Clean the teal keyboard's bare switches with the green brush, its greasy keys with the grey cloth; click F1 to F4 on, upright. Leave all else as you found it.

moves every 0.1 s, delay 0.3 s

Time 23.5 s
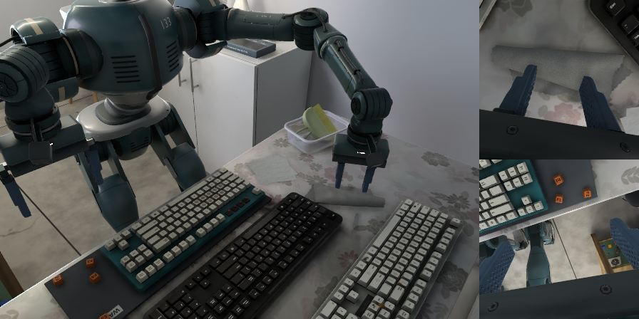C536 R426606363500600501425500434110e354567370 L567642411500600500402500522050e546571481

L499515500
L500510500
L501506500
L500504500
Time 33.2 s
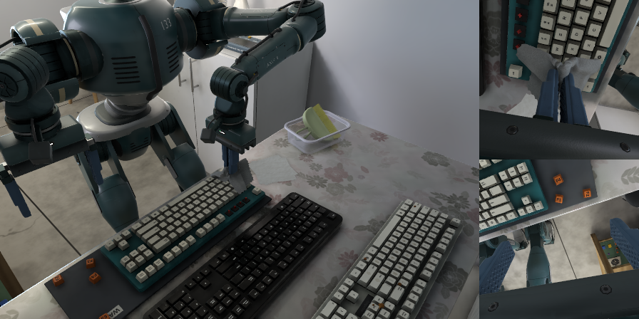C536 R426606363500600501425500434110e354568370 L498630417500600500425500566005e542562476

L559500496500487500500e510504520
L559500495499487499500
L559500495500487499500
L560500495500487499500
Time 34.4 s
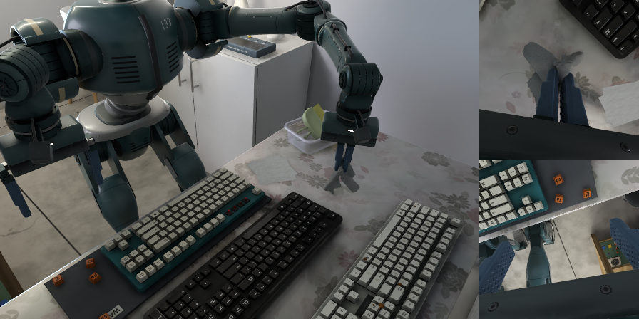C536 R426606363500600501425500434110e354568370 L562631413500600499403500523005e547567486

L500528500499500500500
L500520500
L500513500
L499507499
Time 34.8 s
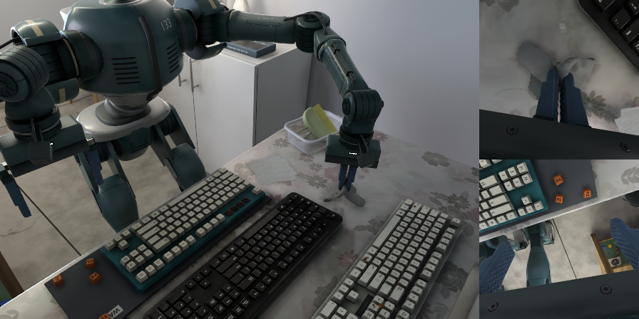C536 R427606363500600501425500434110e354568370 L564645413501600499402501522005e547574484

L499503500
L500501500
hold
hold
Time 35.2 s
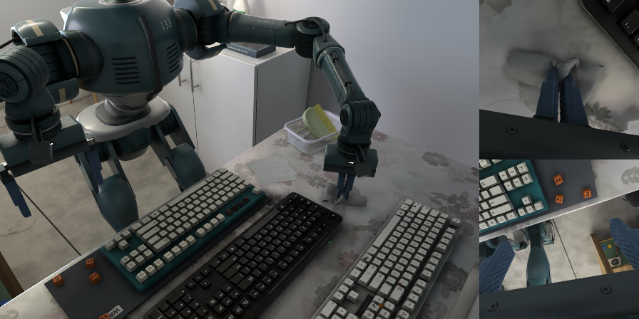C536 R427606363500600501425500434110e354568370 L563649412501600499402501522005e547576484

R500503500500505500500 L499500500500500500540
R500506500500512500460 L500500500500500500540
R500512500500523500460 L500500500500500500540
R500518500500533500460 L500499500500500500535
R500523500500543500460e495502502 L500498500
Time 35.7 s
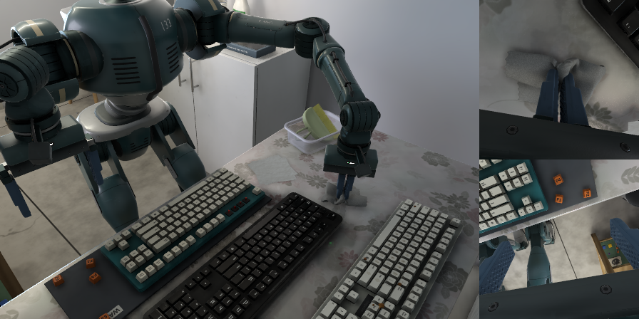C536 R427607363500600501422500438110e354568370 L563649413501600499402501522010e547576484

R500526500500549500460 L500495500
R500527499500552499460 L500487500
R499528500500553499460 L500477500
R499527500500554500460 L499468503
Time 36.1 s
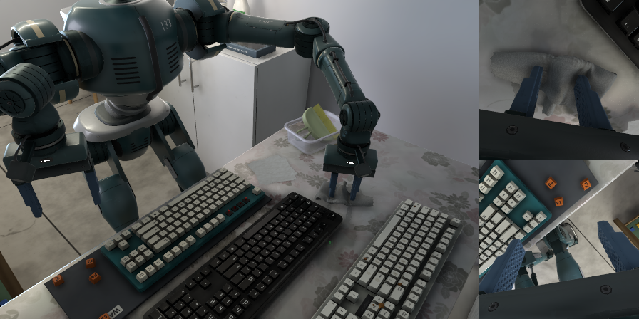C536 R427615363500600501401500484075e353570371 L563648413501600499402501522046e547576484

R500528500500554500500 L496463508e503478511
R500529500500551500500 L489462517
R499528500500544500500 L482462527
R500526500500533500500 L477465537
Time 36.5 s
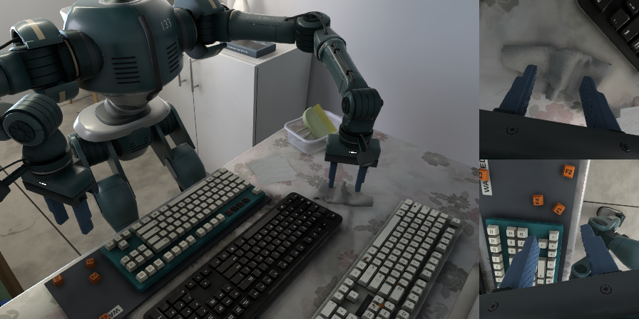C536 R426625363500600500413500549044e352572371 L563640413501600499402501522050e548572486

R500523500500522499500 L474469543
R500517500499511499500 L473473542e504487542
R500511500 L476477537e501488534
R500505500500500500500 L483484526
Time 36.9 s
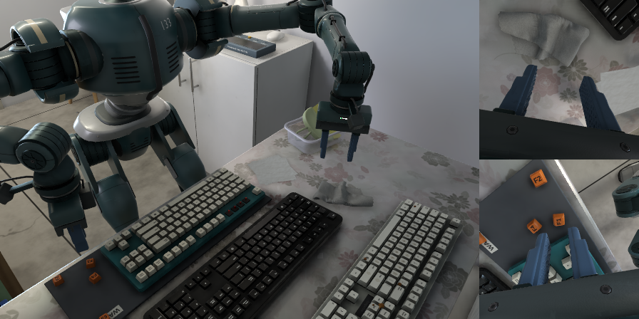C536 R426638363500600501462499592022e352576371 L555623425501600498402502522050e551562503

R500502500 L490491516
hold
L499499502
hold
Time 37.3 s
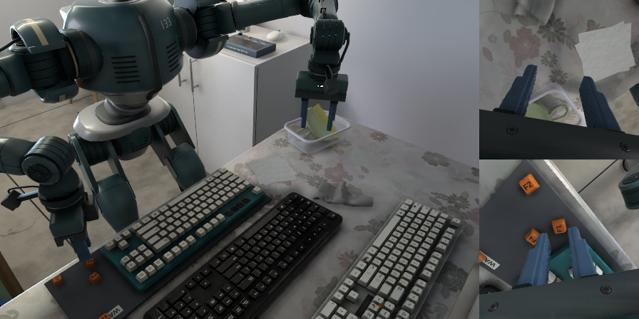C536 R426642363500600500468500595022e352576371 L546614439501600498402502522050e551559515

hold
R500503500
R499507499
R499512499
R499516499
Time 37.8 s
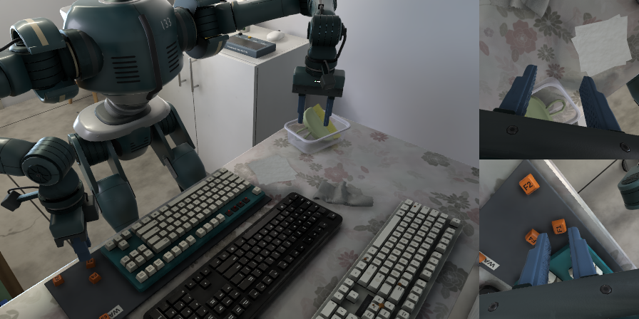C536 R426642363500600500467500595022e352576371 L546614440501600499402501522050e551559515

R500517500
R500515500
R500510500
R500506500500500500478
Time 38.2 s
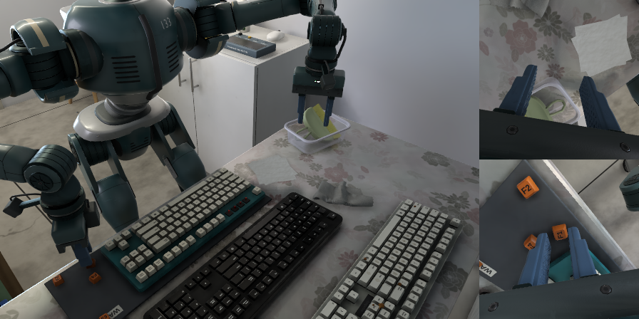C536 R426646363500600500467500595022e352577371 L546614440501600499402501522050e551559515

R500502500
hold
hold
R499503499
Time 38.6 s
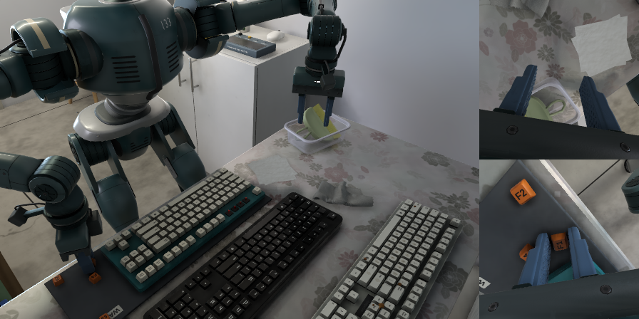C536 R426651363500600500467500594016e353579370 L546614440501600499402501522050e551559515

R499499499
R499494500e499495500
R501482501
R504472502499499500500
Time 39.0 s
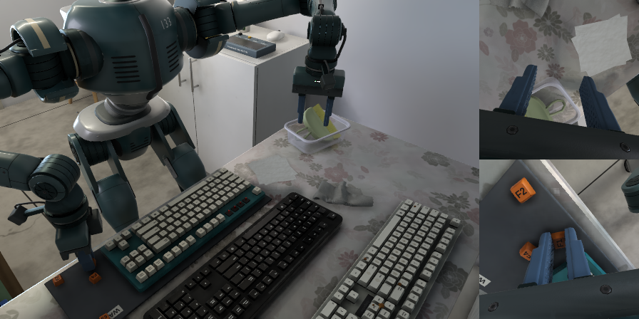C536 R426650363500600500467500594015e353578370 L546614440501600499402501522050e551559515

R512471507500497500500
R523474513500495500500
R537483520500493501500
R549492525500492501500e550491481
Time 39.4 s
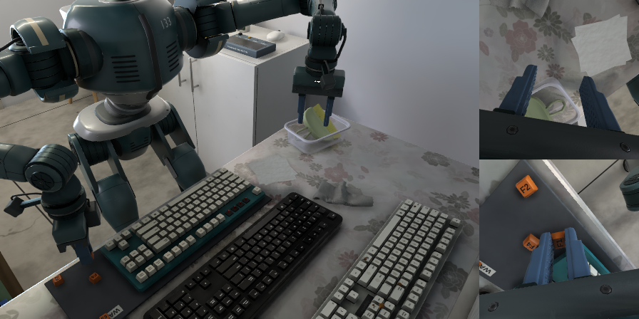C536 R427642363500600500466501594015e354575370 L546614440501600499402501522050e551558515

R556498529500491500500e560493482 Le499499499
R558498530500490500500e564496487
R560499533500489499500e567497492
R560501533500489499500e569499499
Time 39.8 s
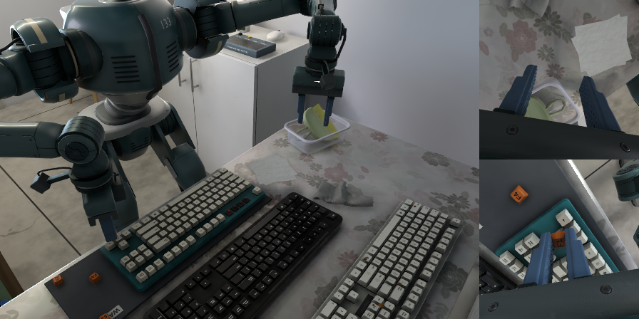C536 R443637372499600500457500590015e373573363 L546614440501600499402501522050e551559515

R560499532500489499500e568500505
R559500531500489500500e564501510
R559500531501489499500e563502516
R557501531500490499500e559501521
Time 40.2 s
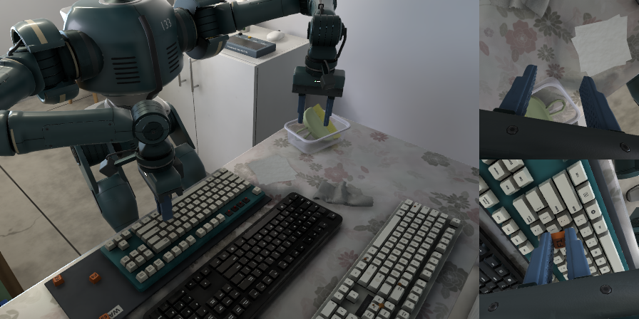C536 R468636386499600500443500582015e402572362 L546614440501600499402501522050e551558515

R552503528500491499500
R544506523500492499500
R530510515500494499500
R518513508500497500500
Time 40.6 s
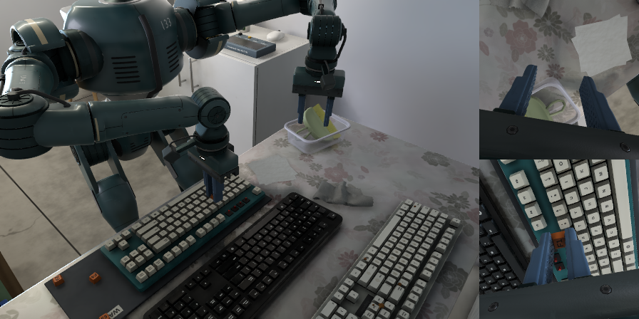C536 R492636399500600500432500573015e427572371 L546614440501600499402501522050e551559515

R508512503500499500500
R503509501
hold
hold
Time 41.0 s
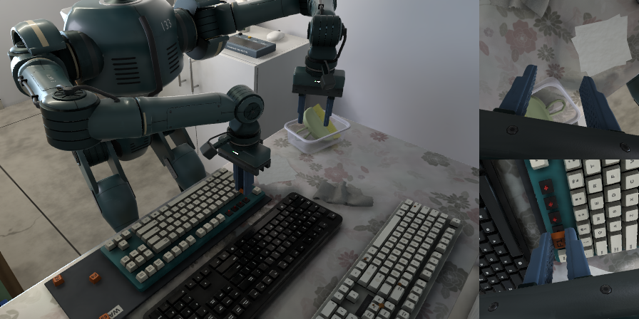C536 R504640405499600500427500568015e436575376 L546614440501600499402501522050e551558515

R499500499
hold
hold
R500501500
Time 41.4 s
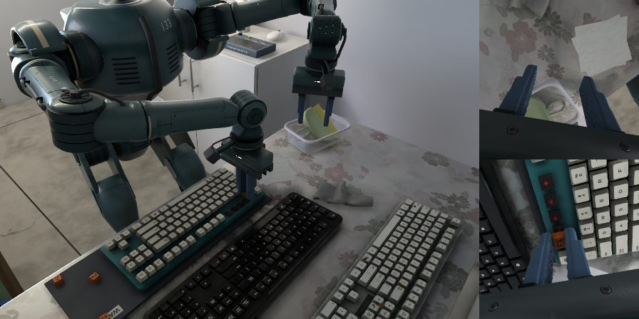C536 R504642405500600500427500568015e436576376 L546614440501600499402501522050e551558515

R499503499501499501500
R499505499
R499506499
R500507500
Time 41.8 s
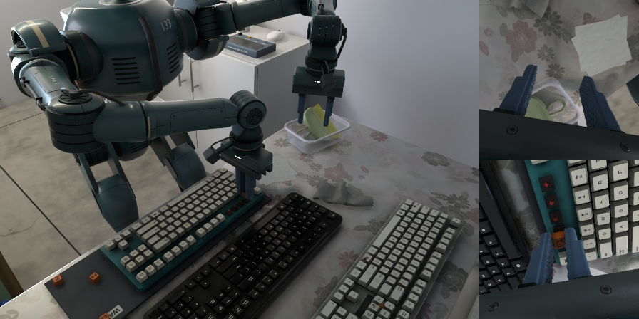C536 R504642405500600500427500568015e436576376 L546614440501600499402501522050e551558515

R500508500
R501510500
R500510500
R500511499
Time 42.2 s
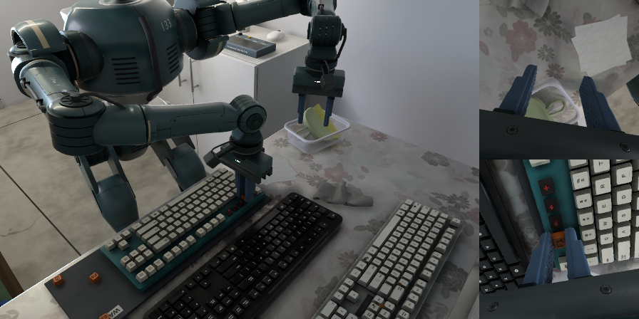C536 R503644404499600501426499567015e436578376 L546614440501600499402501522050e551558515

hold
R500509499
R500506499
R500502499
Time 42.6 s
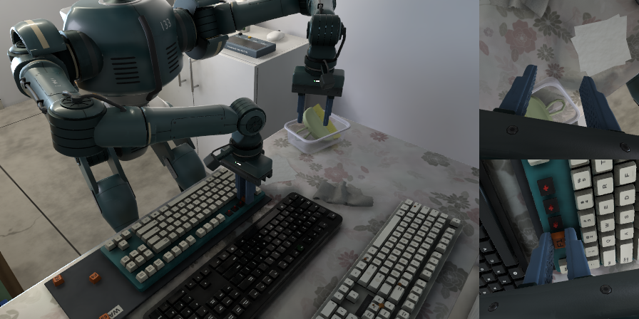C536 R504646405499600501426499567015e436578376 L546613440501600499402501522050e551558515

R500499499
R500498499
hold
hold
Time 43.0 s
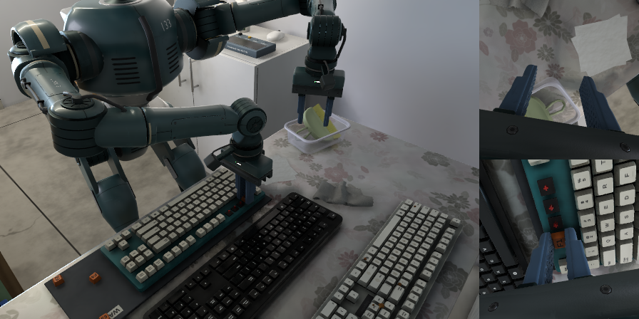C536 R504646405499600501426499567015e436578376 L546614440501600499402501522050e551559515

R500500500
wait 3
R499500501500500500510
R499500500500500500507
R500500500
hold
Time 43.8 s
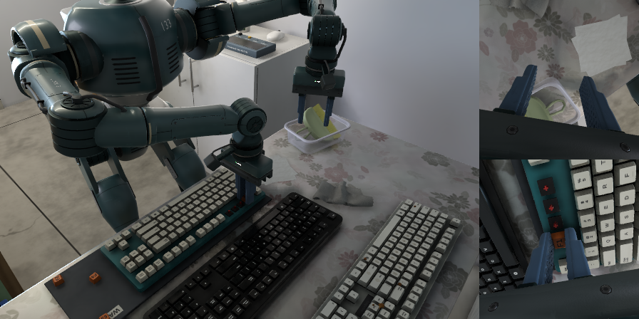C536 R504646404499600501426499567015e436578376 L546614440501600499402501522050e551558515

R500498500
R500494500
R498488499500501500500
R494483498500503500500
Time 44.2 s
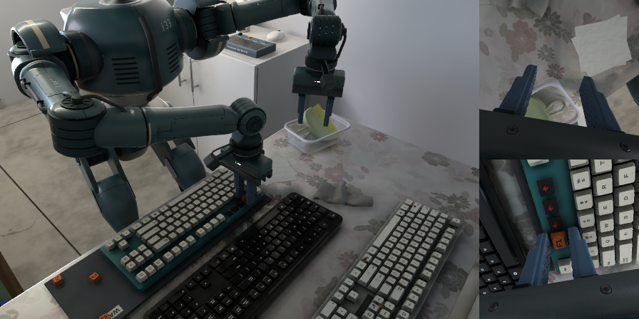C536 R504646405499600501426499567022e436578376 L546614440501600499402501522050e551558515

R487480494500507500500
R476482487500513500500
R465486480500519500500
R455493474500525500500
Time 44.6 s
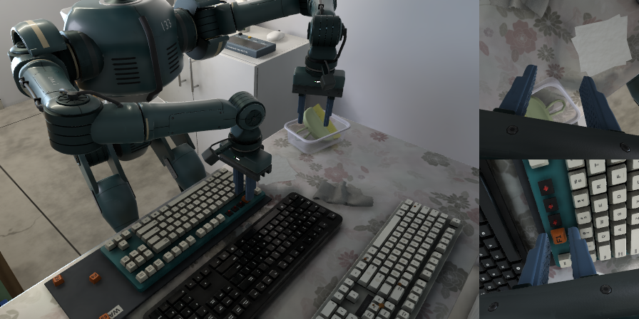C536 R502640404499600501428499569022e433575374 L546614440501600499402501522050e551558515

R448498471500529500500
R445500469500530500500
R445500469500530501500
R445500469500530501500
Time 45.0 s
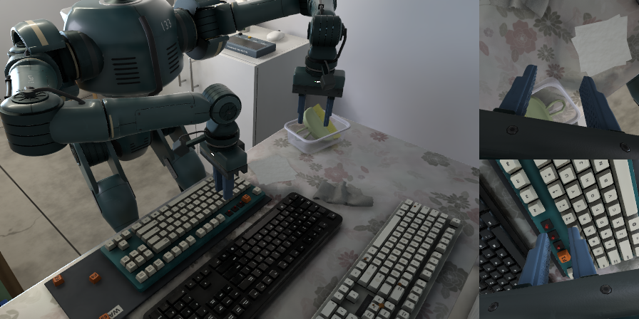C536 R489635396500600501447499585022e420572367 L546614440501600499402501522050e551558515

R445500469500530500500e439498498
R446500470500530500500
R447500471500530500500
R446500470500530501500
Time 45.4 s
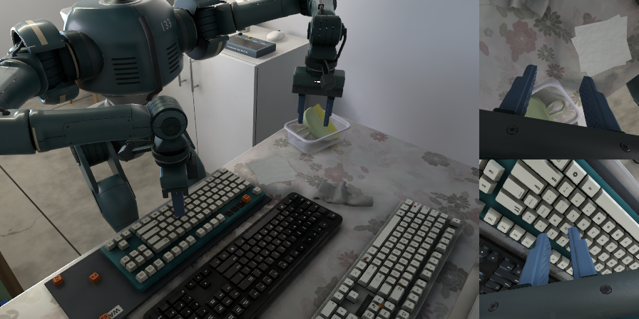C536 R463635382500600501494499600022e388572361 L546614440501600499402501522050e551559515

R445500469500530501500
R445500469500530500500
R447501471499528500500
R452505473500526501500
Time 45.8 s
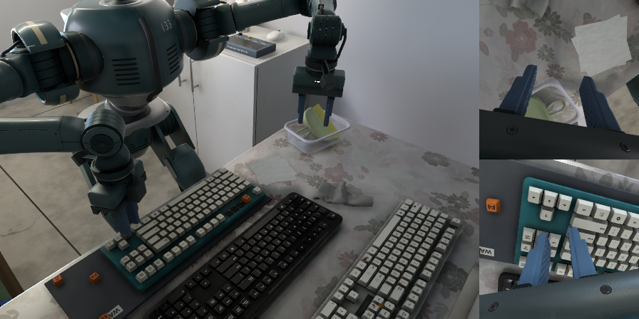C536 R444635371501600500532499595022e369573364 L546614440501600499402501522050e551559515

R461508478500522501500
R473511484500515500500
R484512490499509500500
R493511496
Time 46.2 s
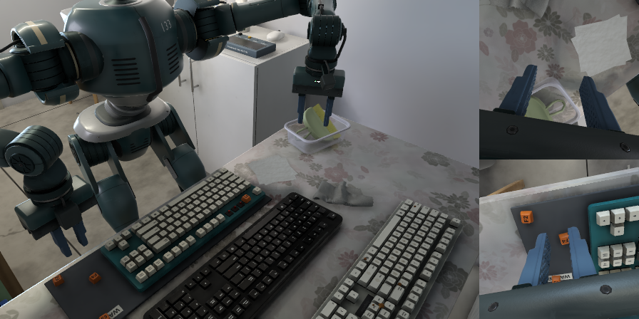C536 R420636357500600500570500571022e345576375 L546614440501600499402501522050e551559515

R498508499
hold
hold
hold
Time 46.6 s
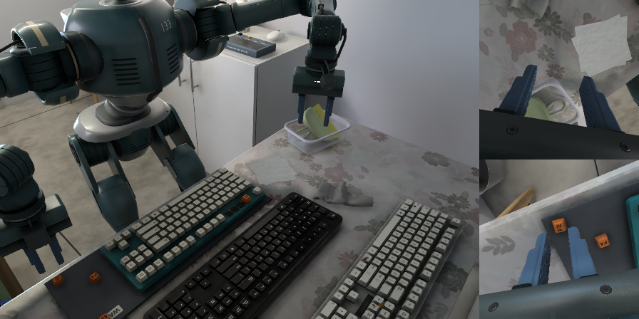C536 R414641354500600499578500562022e342577377 L546614440501600499402501522050e551559515

hold
R501503500
R501508500
R501514500501499500500
R501517500
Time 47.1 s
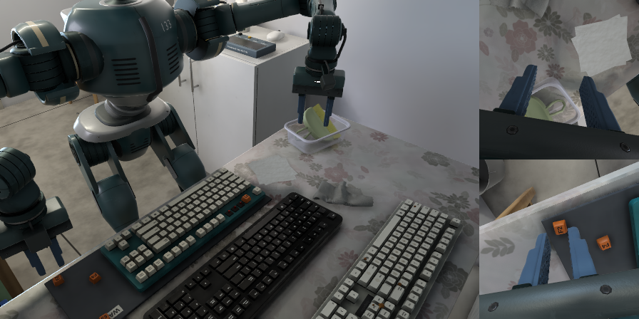C536 R414641354500600499578500563022e343577377 L546614440501600499402501522050e551559515

R500517499e504500496
R500515499e503499497
R500510500
R500506501500499500478
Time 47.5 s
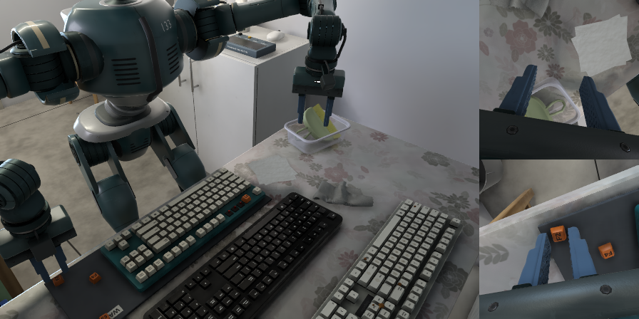C536 R414648354500600500577500563022e344578376 L546614440501600499402501522050e551559515

R500502500
R500501500500500500500
hold
hold
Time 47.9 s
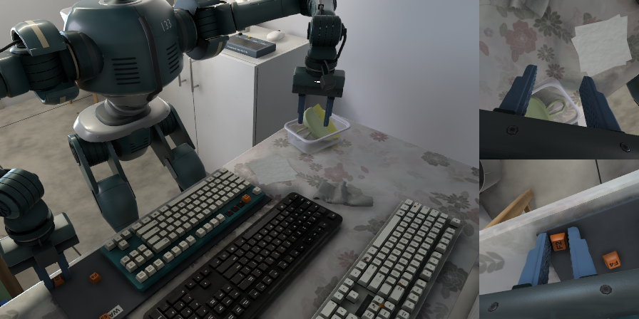C536 R414651354500600500577500564022e344578376 L546614440501600499402501522050e551558515

hold
hold
R500503500
R500502500
R500498500
